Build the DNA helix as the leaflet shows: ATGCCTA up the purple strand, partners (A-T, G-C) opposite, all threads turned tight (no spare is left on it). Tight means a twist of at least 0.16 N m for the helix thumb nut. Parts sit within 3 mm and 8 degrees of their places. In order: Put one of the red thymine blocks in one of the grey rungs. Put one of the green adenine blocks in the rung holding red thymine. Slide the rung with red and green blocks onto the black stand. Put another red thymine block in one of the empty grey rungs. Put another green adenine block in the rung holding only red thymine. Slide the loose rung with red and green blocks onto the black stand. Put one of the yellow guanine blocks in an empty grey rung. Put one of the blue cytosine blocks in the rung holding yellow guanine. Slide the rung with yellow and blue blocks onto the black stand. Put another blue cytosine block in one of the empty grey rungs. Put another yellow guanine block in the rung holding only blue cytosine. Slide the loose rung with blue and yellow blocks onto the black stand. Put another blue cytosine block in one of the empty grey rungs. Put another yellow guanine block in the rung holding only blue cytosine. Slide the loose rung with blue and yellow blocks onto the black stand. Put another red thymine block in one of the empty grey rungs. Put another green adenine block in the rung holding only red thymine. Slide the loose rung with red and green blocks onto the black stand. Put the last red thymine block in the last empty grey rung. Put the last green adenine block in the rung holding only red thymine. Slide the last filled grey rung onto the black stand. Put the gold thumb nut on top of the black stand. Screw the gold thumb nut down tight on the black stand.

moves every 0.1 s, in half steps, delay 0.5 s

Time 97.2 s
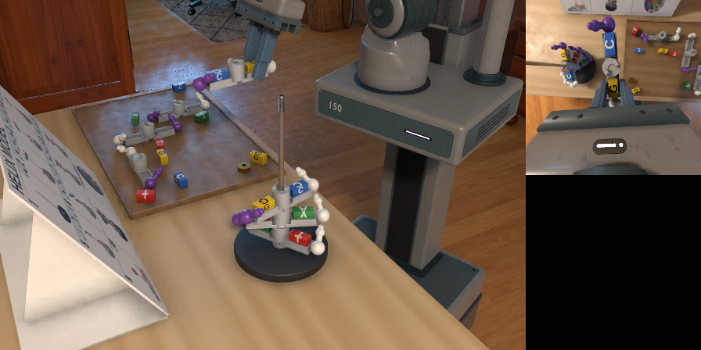C532 R496586469474595481436497577022e584494515

R510506476
hold
hold
hold
hold
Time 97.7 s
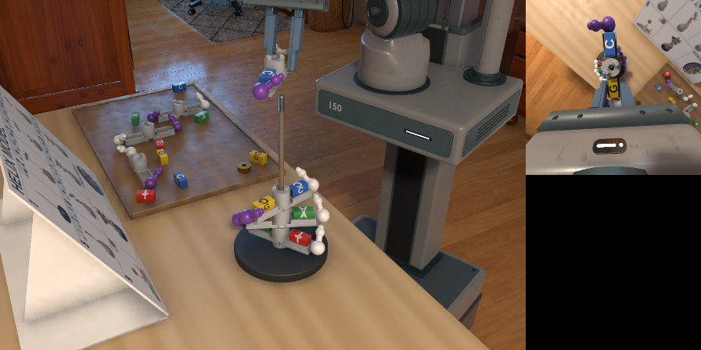C532 R507576444490595470403498525022e576492516

R498504499
R499510497
R501514498
R500516500499500502500
hold
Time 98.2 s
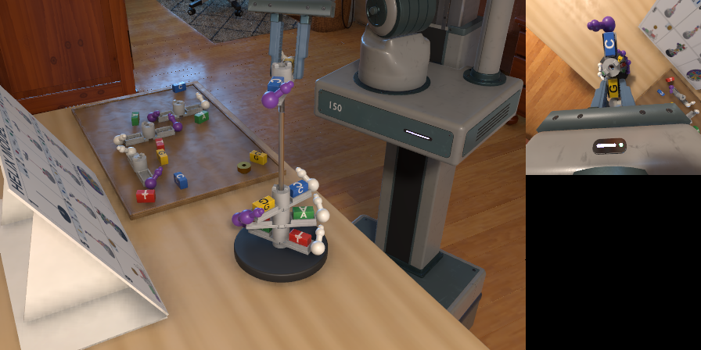C532 R508577440491595469403499524022e577493514

hold
R500500500
hold
hold
R500504500
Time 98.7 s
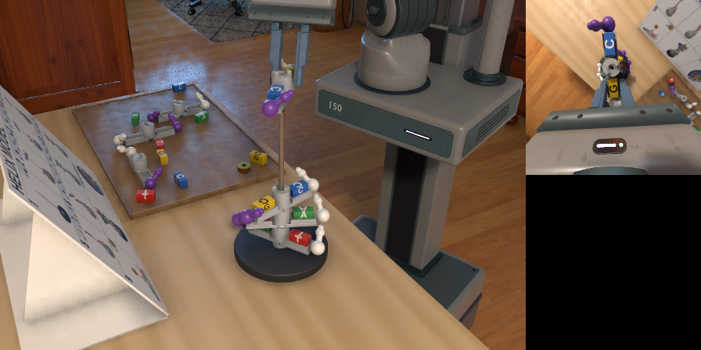C532 R508580440490594469403498523022e577493513

R499508502
R501508503
R500504504
hold
R500500504
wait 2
R500512504
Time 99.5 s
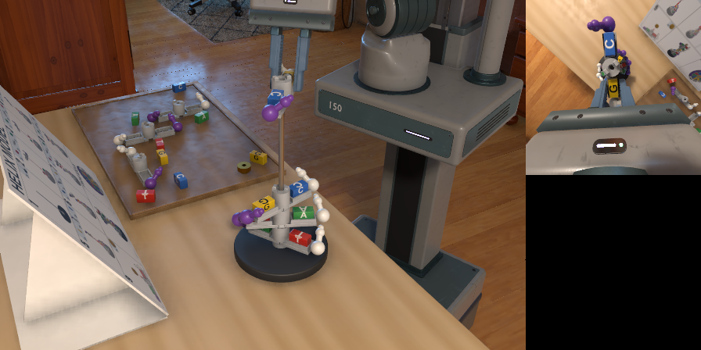C532 R508581440490594468403498523022e577493512

R501526503
R501550503
R501568503
R501580503503500499500e493522453
R499582502504500497500e492526446
R499584502e487526448
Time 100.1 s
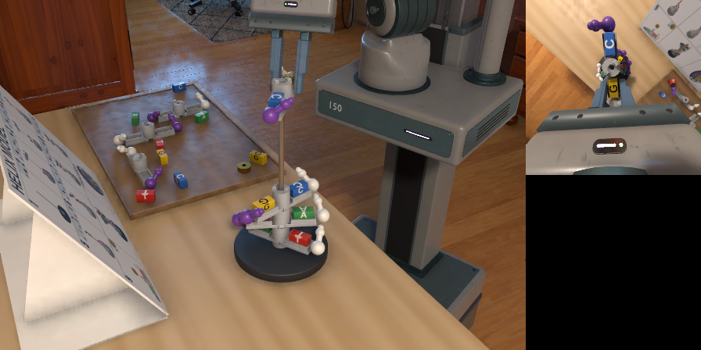C532 R508583440490594468403498523022e576493512

R499582502503500499500
R499564502
R500542500
R500524500
R500518500
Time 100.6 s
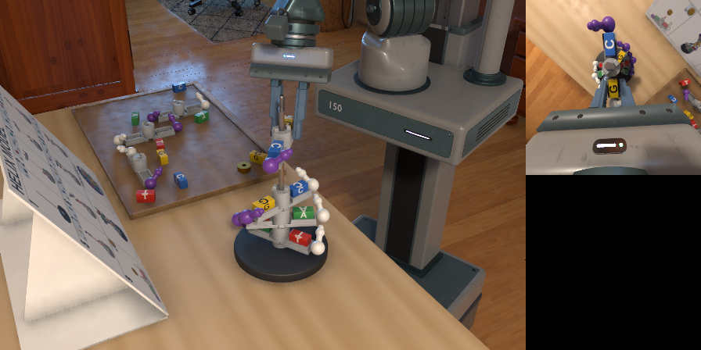C532 R508602440492595470403499523022e575498502

R500512500
R500508500
hold
hold
hold
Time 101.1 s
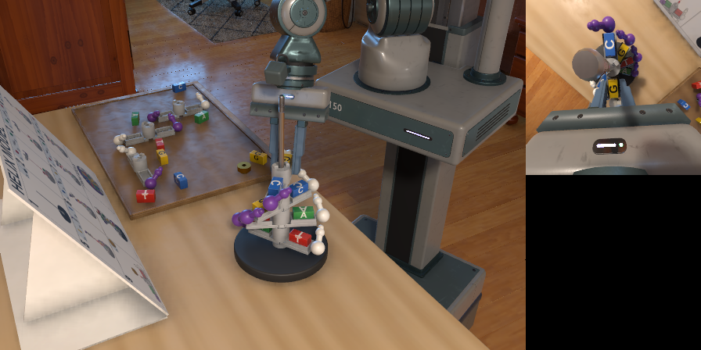C532 R508615440492595471403499523022e571503494

R500500500500500500511
hold
hold
hold
R499500502
hold
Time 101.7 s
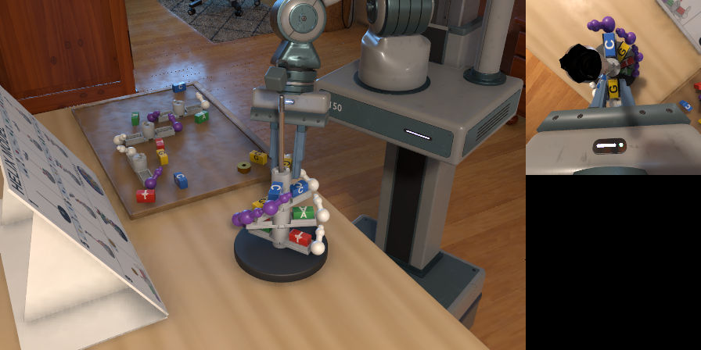C532 R508617440492595471403499523022e570503493

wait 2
R500478500
R496456503500498500493
R484440521502492501500e506480532
R465442541507484499500e492482532
R444472559514466498500e465496507
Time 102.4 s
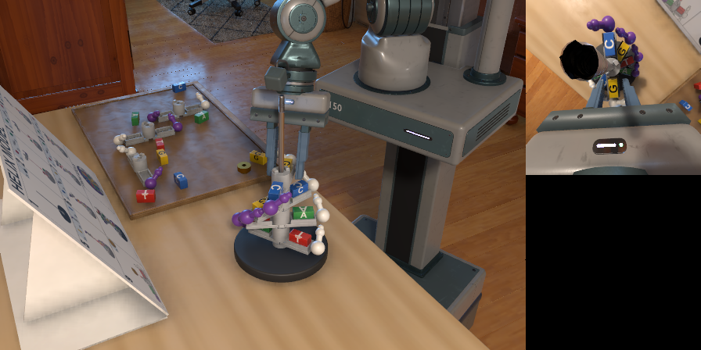C532 R508617441492595471403499523033e570503493

R426506568522448498500e442516477
R420530567527438500500
R418538566528434503500
R419544564526438507500
R418550563520448508500e441538467
